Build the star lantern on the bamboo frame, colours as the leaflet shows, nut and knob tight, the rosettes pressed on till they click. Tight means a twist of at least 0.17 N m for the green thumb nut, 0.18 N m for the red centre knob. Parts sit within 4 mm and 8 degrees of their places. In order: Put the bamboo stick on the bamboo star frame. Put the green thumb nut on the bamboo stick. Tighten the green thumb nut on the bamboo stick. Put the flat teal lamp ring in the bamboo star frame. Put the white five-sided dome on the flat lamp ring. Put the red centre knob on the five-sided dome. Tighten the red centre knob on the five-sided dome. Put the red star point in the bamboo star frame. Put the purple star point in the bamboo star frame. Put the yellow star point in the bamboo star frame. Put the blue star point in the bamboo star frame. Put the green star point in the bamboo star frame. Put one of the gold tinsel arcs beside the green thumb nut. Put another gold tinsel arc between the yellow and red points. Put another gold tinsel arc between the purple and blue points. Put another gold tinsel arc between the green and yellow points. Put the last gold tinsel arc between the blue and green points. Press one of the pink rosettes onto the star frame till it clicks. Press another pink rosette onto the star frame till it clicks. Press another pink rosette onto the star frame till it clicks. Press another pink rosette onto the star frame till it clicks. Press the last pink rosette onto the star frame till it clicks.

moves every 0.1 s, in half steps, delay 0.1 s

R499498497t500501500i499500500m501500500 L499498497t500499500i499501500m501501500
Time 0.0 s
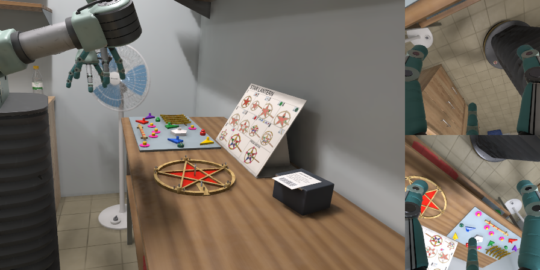C516 R422526493500600500456500590142t500418647i571541647m429541647e449487432 L385545564500600500544500410142t500582647i571459647m429459647e333505607

R505502494t500509500i492496500m508496500 L496500500500496500500t500491500i492505500m508505500
R518508491t500512500i490494500m510494500 L489502504500492500500t500488500i490506500m510506500
R537518485t500511500i491494500m509494500 L481506511500486500500t500489500i490505500m510505500
R555528479t500508499i491495499m509495499 L472510515500478500500t500492500i490505500m509505500
R578542470t500506500i491495500m509495500 L464518522500470500500t500494500i490505500m510505500
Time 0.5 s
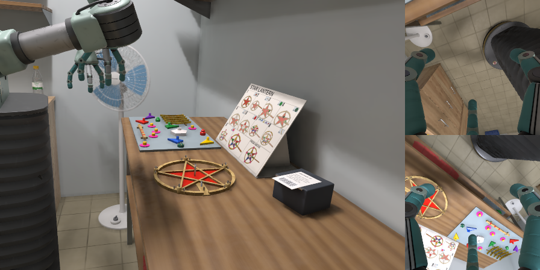C516 R425528492500600500456500590124t500430647i561535647m439535647e450488430 L383546565500600500547500412124t500570647i561465647m439465647e331505608

R597552464t500505500i491495500m509495500 L454522529500462500500t500495500i491506500m509506500
R610560459t500506500i490494500m510494500 L449526535500456500500t500495500i491506500m509506500
R615562457t500507500i490494500m510494500 L445526537502454501500t500493500i490506500m510506500
R616564455t500508500i490494500m510494500 L444528539502452501500t500492500i490506500m510505500
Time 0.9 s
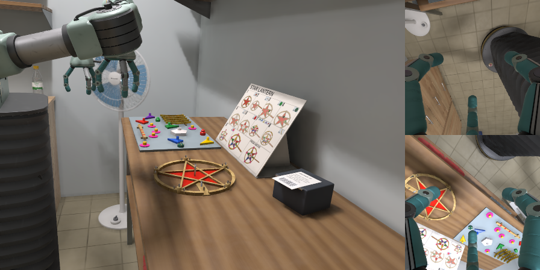C516 R440536487499600500456500590102t500438647i550529647m450529647e452493420 L377550570500600499564500423102t500563647i550472647m450471647e321509609

R616564455t500508500i490494500m510494500 L445528537502454501500t500491500i490506500m510505500
R617564458t500508500i490494500m510494500 L444528537500454500500t500492500i490506500m510506500
R617562458t500508500i490494500m510494500 L443528534500454500500t500492500i489506500m510506500
R617562458t500509500i495497500m505497500 L441528533500452500500t500492500i489506500m511506500
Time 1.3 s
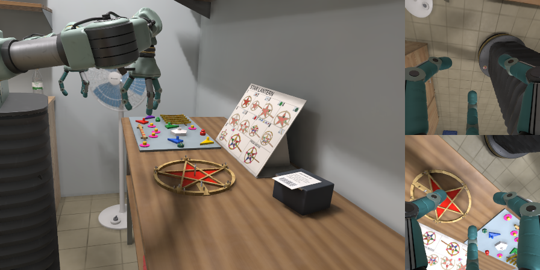C516 R460547480499600500456500590077t500448647i538522647m462522647e453500411 L368555577500600500582500443077t500552647i538479647m462478647e308512609

R618562456t500512500i496497500m504497500 L440528530500452500500t500489500i489506500m511506500
R607558460t500512500 L439528528500454500500t500488500i490506500m511506500
R594552464t500504499i492495498m508495498 L439528528502454501500t500487500i495503500m505503500
R574540472t500512496i481489493m519489493 L438528525502454501500t500487500i496502500m505503500
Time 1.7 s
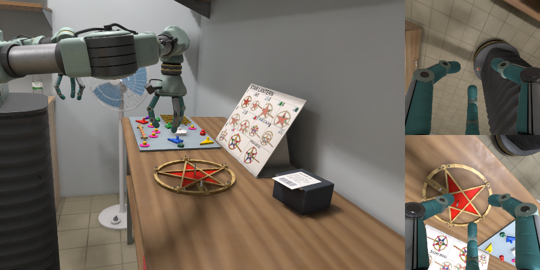C516 R480558473499600500456500590058t500461647i532518647m468518647e453505408 L358560583500600499595500468049t500540647i525486647m475485647e293514607

R555528480t500502500i500501500m500501500 L436528524502454501500t500493499i498501499m502501499
R533516488i506504502m494504502 L435528523500454500500t500492497i487507495m513508495
L436528521500454500500t500495500i499501500m501501500
L436528521501452498500t500494498i494504497m506504497
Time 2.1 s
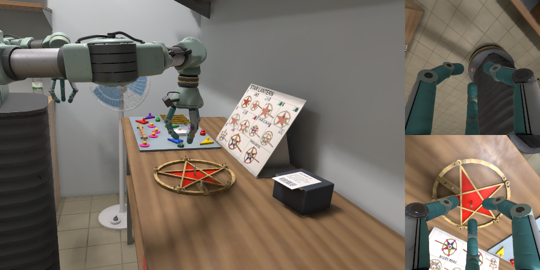C516 R491564469499600500456500590046t500466646i526515646m474515646e454508409 L347565587499600500600501495032t500527646i519489646m481489646e279514602

R499498497 L435528519501452498500t500487495i488507493m512507493
L434528516500452500500t500500501i504497502m496498502
L435528514500454500500i508495504m492495504
L435528514500454500500e443502458
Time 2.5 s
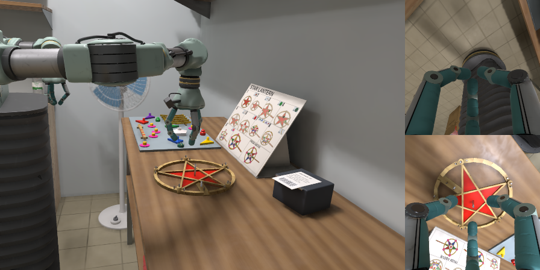C516 R491564469500600500456500590053t500465647i530517647m470517647e454508409 L336571591500600500597500523011t500517643i510494642m490494642e266513595

L433528513502454501500
L434528512500454500500
L433528509500454500500
L434528507500454500500
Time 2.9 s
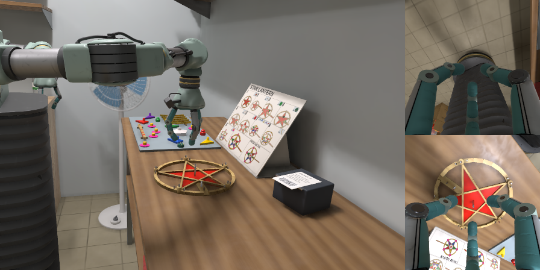C516 R491564469500600500456500590053t500465647i530517647m470517647e454508410 L325576594500600500587500548031t500524647i520488647m480488647e255513587

L432526506502454501500
L437524504502456501500
L445520503502462501500e463510459
L457516501500470500500
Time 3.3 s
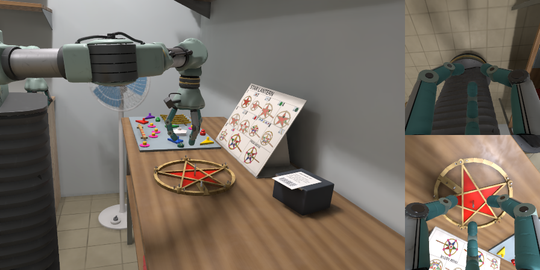C516 R491564469500600500456500590053t500465647i530517647m470517647e454508410 L314581595500600500571500570031t500524647i520488647m480488647e246512578

L468512502500478500500
L480506499500486500500
L489502499
hold
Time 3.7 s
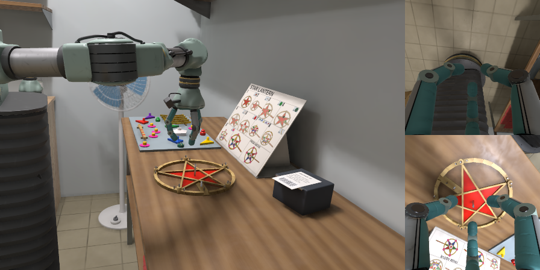C516 R491564469500600500456500590053t500465647i530517647m470517647e454508410 L308584596500600500560500580031t500524647i520488647m480488647e242514573

hold
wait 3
R497496496 L497494496
R498496495
hold
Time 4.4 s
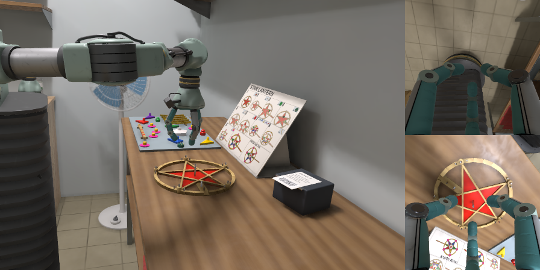C516 R491564469500600500456500590053t500465647i530517647m470517647e454508410 L307584596500600500559500581031t500524647i520488647m480488647e242514572

hold
hold
hold
B502500496
B506500487
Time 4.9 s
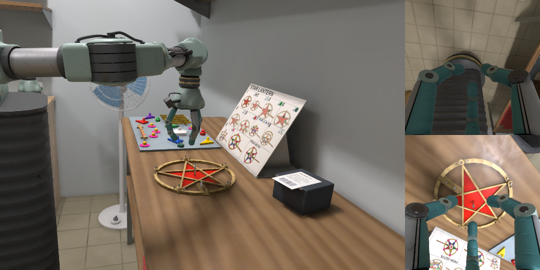C516 R491564469500600500456500590053t500465647i530517647m470517647e454508409 L307584596500600500559500581031t500524647i520488647m480488647e242514572

B513500473
B520500459
B527500447
B532499436
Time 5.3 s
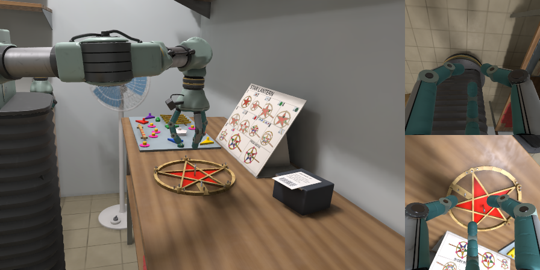C516 R496564458500600500464500593053t500465647i530517647m470517647e454508404 L323584600500600500566500575031t500524647i520488647m480488647e253514580

L502496496 B536499428
B538498421
B539498418
B540498418
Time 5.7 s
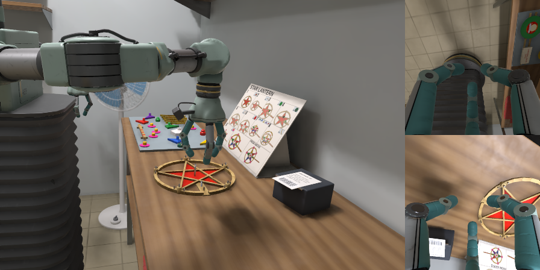C516 R505564430500600500483500599053t500465647i530517647m470517647e452508386 L364584604500600500579500561031t500524647i520488647m480488647e289514598

B539498420
B537498425
B533499432
B529500442
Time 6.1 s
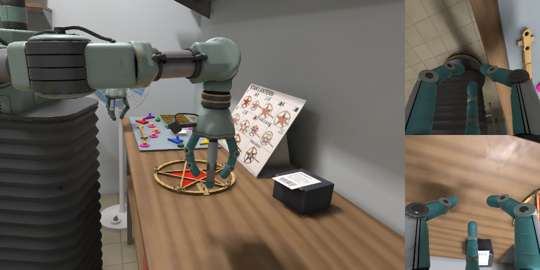C516 R508565399500600500505500600053t500465647i530517647m470517647e446508366 L408584599500600500591500542031t500524647i520488647m480488647e334514609

B523500453
B517500466
B509500480
hold
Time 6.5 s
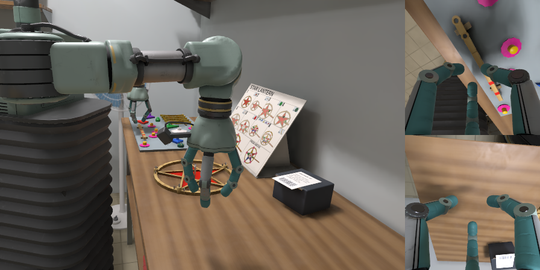C516 R506564381500600500517500599053t500465647i530517647m470517647e440508355 L431584592500600500595500531031t500524647i520488647m480488647e362514611

hold
hold
hold
hold
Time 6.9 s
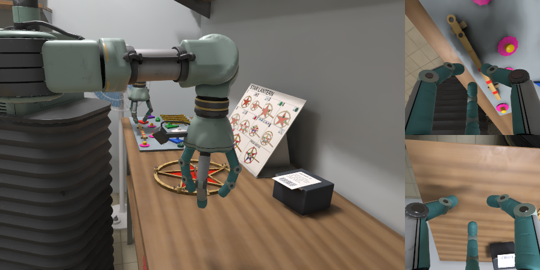C516 R505564380500600500518500598053t500465647i530517647m470517647e440508354 L431583591500600500595500530031t500524647i520488647m480488647e365514611

hold
hold
hold
L498508499t500498500i498501500m502501500
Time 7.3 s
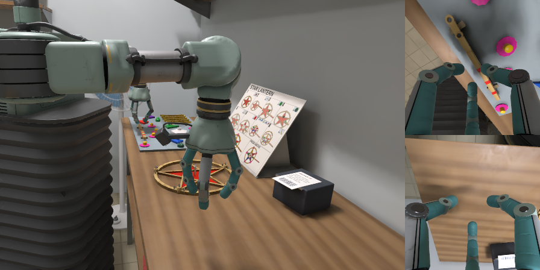C516 R506564380500600500517500598053t500465647i530517647m470517647e440508355 L432584591500600500595500530031t500524647i520488647m480488647e365514611

L503520499t500496499i495503498m505503498
L504536500500502500500t500499500i499501500m501501500
L503544499
L500544500
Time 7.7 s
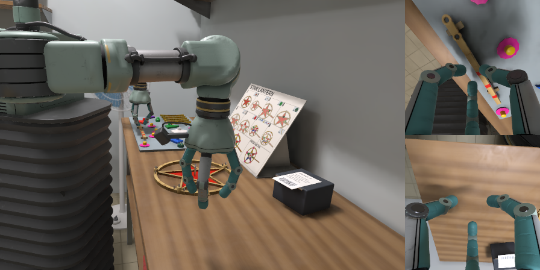C516 R505564380500600500518500598053t500465647i530517647m470517647e440508355 L433588591500600500595500530026t500521646i518490646m482490646e366514611

L498538499
L498524499
hold
hold
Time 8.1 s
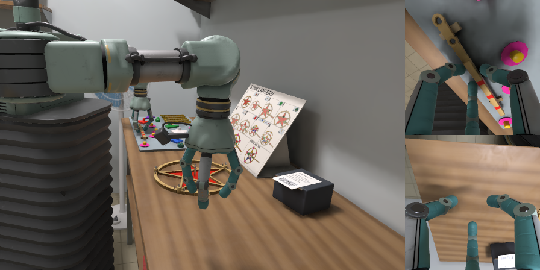C516 R505564381500600500517500598053t500465647i530517647m470517647e440508355 L433594591500600500596500529028t500522647i519489647m481489647e368516612

hold
Lt500496500i496502500m504502500
Lt500495500
Lt500495500i495503500m505503500
Lt500495500i495503500m505503500
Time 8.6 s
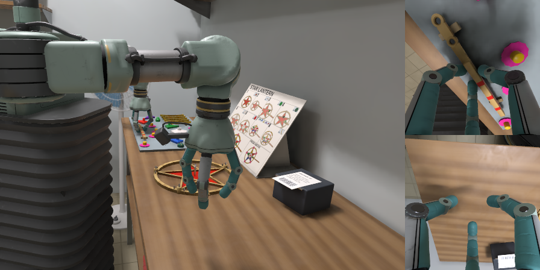C516 R505564380500600500517500598053t500465647i530517647m470517647e440508355 L433594591500600500596500529021t500518647i516491647m484491647e368516612

Lt500499500i497502500m503502500
Lt500495497i494504496m506504496
Lt500490495i489507493m511507493
R498498499 Lt500486493i486509491m514509491
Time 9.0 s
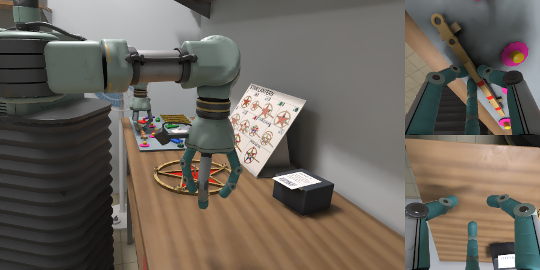C516 R505564380500600500517500598053t500465647i530517647m470517647e440508355 L433594591500600500596500529013t500517647i511492646m489492646e368516612

Li491508494m509508494
L498496499t500485493i495508496m505508496
L498492499i496509496m504509496
L499482497t500486493
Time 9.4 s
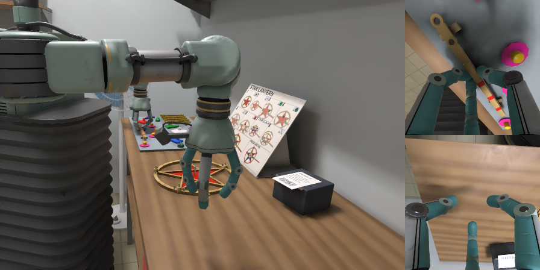C516 R505564380500600500517500598053t500465647i530517647m470517647e440508355 L433594592500600500596500529007t500516646i506493643m494493643e368516612

L501470494e502498501
L514456480501500498500i497510496m503510496e518500505
L532450462e541502512
L559454436e584508520
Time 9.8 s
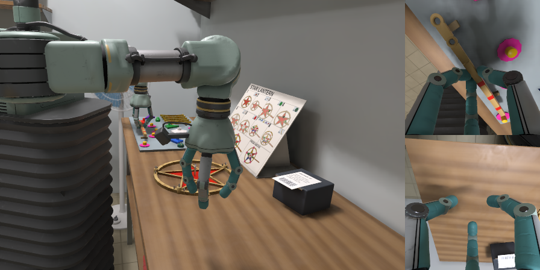C516 R505564381500600500517500598053t500465647i530517647m470517647e440508355 L434589590500600500596500530007t500516646i507494643m493494643e368516612

L578466416501500498500i498510497m502510497
L591478400
L591488394500500496500
L585494388
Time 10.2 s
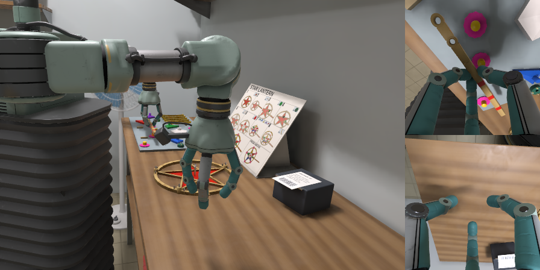C516 R506564381500600500517500598053t500465647i530517647m470517647e440508355 L447584576501600501596499529007t500517647i507494644m493494644e385517615

L580496386500500496500t500484492i499510497m501510497
L575496381
L572496379500500496500i500511498m500511498
L569496376
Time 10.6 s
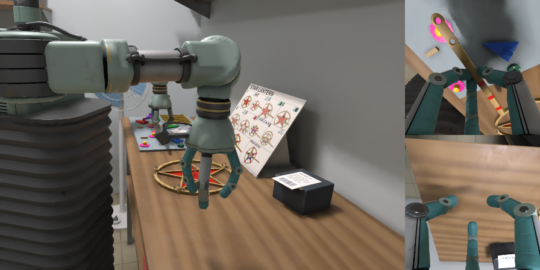C516 R505564380500600500517500598053t500465647i530517647m470517647e440508354 L461584557503600501596497529007t500517647i507494644m493494644e414516613

L567496375500500496500
L564496373e654496416
L561496374
L559496373500502496500
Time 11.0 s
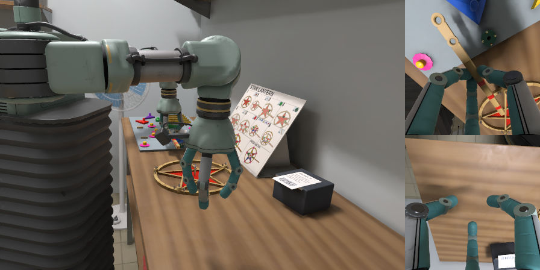C516 R506564380500600500517500598053t500465647i530517647m470517647e440508354 L473584536505600502595495529007t500517647i507495644m493495644e441516602

L557496372
L554498370500500496500
L554498370500500496500
L552498370
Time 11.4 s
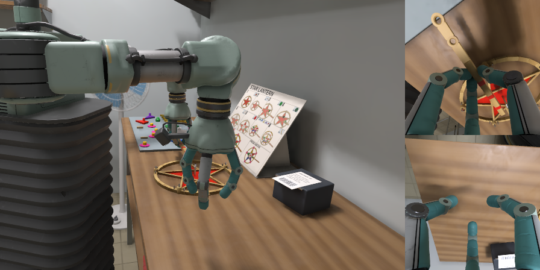C516 R506564380500600500517500598053t500465647i530517647m470517647e440508354 L483584514506600502595493529007t500517647i507495644m493495644e462516584

L550496369
L549496368500500496500
L547496367
L546498369
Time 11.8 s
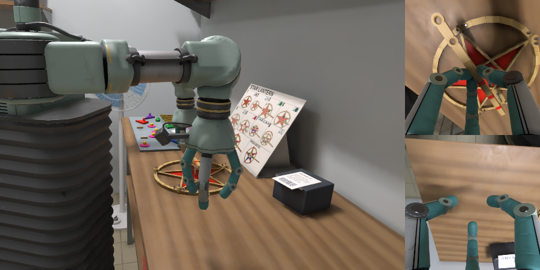C516 R506564380500600500517500598053t500465647i530517647m470517647e440508354 L492584492508600503595492529007t500517647i507495644m493495644e476517562

L544496368500500496500
L543498369
L542496367500502496500
L541500369
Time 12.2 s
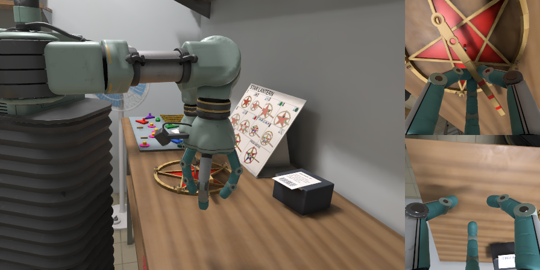C516 R505564380500600500517500598053t500465647i530517647m470517647e440508354 L500584469509599503595490529007t500517647i507495644m493495644e483518539

L539502369500500496500
L535512386500500496500
L527520406
L518528437
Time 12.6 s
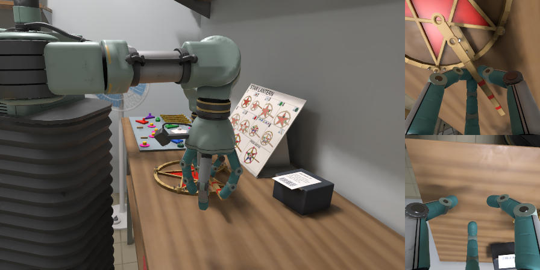C516 R505564380500600500517500598053t500465647i530517647m470517647e439508354 L507585447511599504595489528007t500517647i507495644m493495644e484518516

L511530465
L504522487499500497500
hold
hold
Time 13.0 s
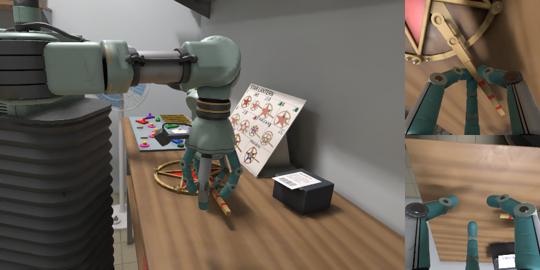C516 R505564380500600500517500598053t500465647i530517647m470517647e440508354 L509590441511599504595488528007t500517647i507495644m493495644e482521506

hold
hold
hold
L497496505
hold
